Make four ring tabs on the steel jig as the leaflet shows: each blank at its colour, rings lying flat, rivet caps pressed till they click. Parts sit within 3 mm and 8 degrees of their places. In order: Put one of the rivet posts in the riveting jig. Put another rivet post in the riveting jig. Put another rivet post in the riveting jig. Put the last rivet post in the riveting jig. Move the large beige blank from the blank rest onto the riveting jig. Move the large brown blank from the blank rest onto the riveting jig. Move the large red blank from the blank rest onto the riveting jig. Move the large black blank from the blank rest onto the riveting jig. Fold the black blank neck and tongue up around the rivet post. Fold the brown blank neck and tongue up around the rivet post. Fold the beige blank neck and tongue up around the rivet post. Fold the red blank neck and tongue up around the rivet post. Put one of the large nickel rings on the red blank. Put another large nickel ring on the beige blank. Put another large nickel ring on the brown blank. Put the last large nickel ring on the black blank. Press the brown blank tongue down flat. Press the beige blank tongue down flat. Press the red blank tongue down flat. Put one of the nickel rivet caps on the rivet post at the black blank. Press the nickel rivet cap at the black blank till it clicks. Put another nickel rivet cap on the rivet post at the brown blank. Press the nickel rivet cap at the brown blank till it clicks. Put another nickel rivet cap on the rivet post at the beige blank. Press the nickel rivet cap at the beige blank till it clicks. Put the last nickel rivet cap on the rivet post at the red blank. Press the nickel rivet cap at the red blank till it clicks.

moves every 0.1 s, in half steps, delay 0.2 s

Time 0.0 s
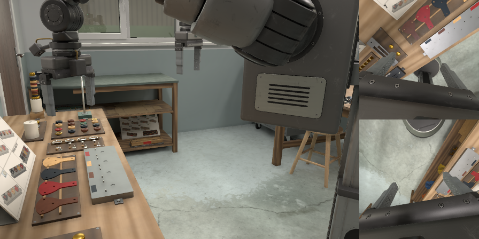C517 R504533497500600500450500414110e546450541 L430547423500600500550500587110e441462364

hold
B500500496
B500500486
B500500472
R502500504 L502498504 B500500458
R504500505 L503498507 B500500446
B500500437
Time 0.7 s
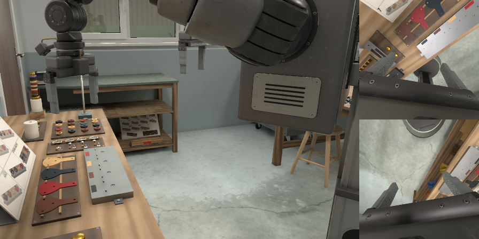C517 R509533501500600500445500417110e551450542 L431547430500600500555500584110e440462370

R503500502 B500500431
B500500427
L500500500 B500500425
B500500427
B500500431
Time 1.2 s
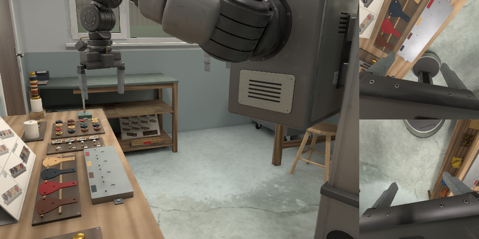C517 R535533515500600500426500433110e584450545 L441547467500600500574500567110e434462404

B500500439
B500500448
L498500496 B500500460
B500500473
R497500498 L498500496 B500500487
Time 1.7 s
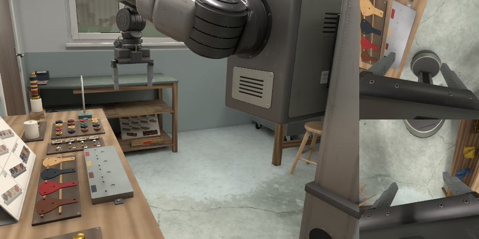C517 R561533523500600500412500452110e617451539 L459547497500600500588500548110e438462439

L498500496 B505500496
B517500500
R496500502 B531500500
B543500499
B552500498
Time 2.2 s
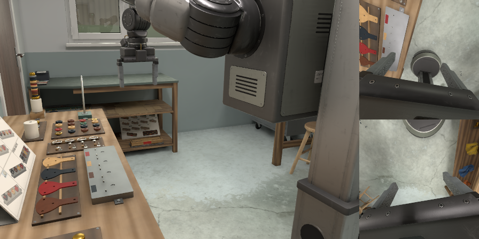C517 R563532526500600501411500455110e622451539 L460546504500600501589500545110e438462449

B558500497
B558500497
L499498497 B554500497
B546500498
B535500498
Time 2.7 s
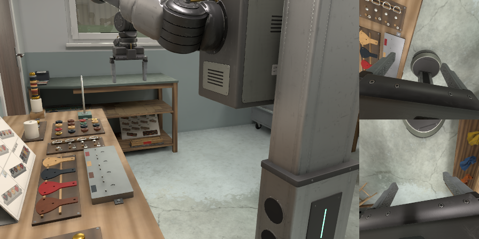C517 R551533551500600500410500456110e610450564 L448547529500600500590500544110e426462475

B521500499
B507500501
B500500506
B499500512
B500500520
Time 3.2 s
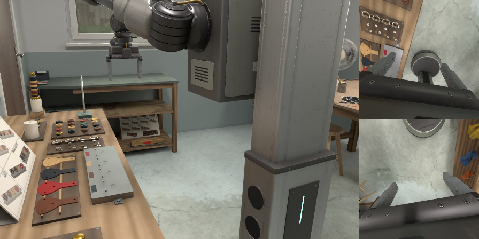C517 R545533565500600500410500456110e604450578 L442547544500600499590500544110e419462490

B500500527
R495502504 L496504502 B500500533
B500500539
B500500546
L500498496 B500500552
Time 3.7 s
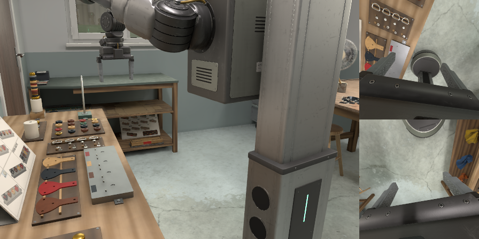C517 R534533564500600500415500448110e594450581 L434547533500600500585500552110e416462478

R498500499 B500500557
B500500562
R498500499 L498500499 B500500567
B500500571
B500500574
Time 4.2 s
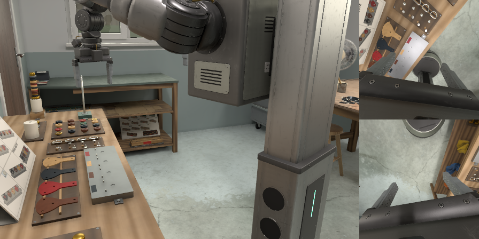C517 R511533556500600500428500431110e567450586 L419547505500600500572500569110e413462449

B500500578
L501500498 B500500580
R500500500 B500500582
B500500583
B500500583
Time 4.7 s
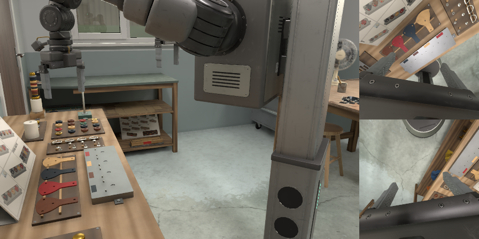C517 R483533538500600500451500413110e528450583 L409547462500600500549500587110e420462409

B500500585
B500500585
B500500583
B500500582
B500500579
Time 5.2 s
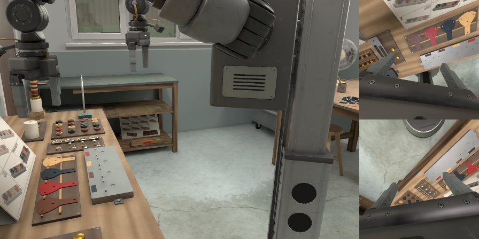C517 R459533511500600500480500402110e488450567 L413547416500600500520500598110e440462368

B500500578
B500500572
B500500570
B500500564
B500500560
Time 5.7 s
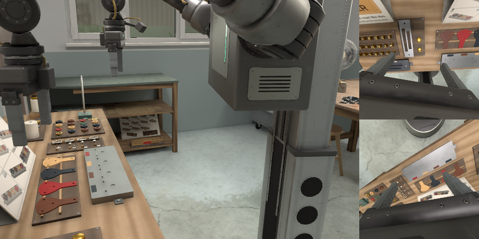C517 R446533480500600500509500400110e457450542 L430547376500600500491500600110e469462337

L499498502 B500501555
B500501550
B500501543
L501500503 B500501537
R501500503 B500501529
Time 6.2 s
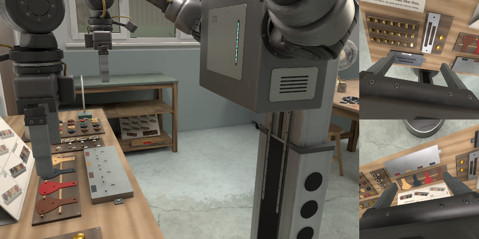C517 R442533456500600500530500405110e439450518 L448547351500600500470500595110e496462321

B500501523
B500501516
R500500504 L498500503 B500501510
hold
R499500502
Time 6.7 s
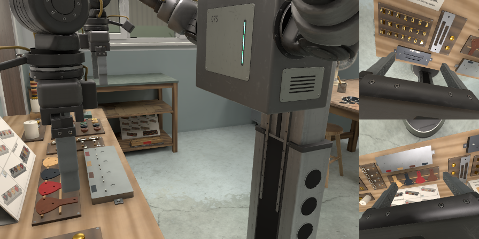C517 R443533446500600500538500408110e433450505 L457547342500600500461500592110e510462315

L499498502
hold
hold
hold
R487504520500524500460e509484520 B500500500
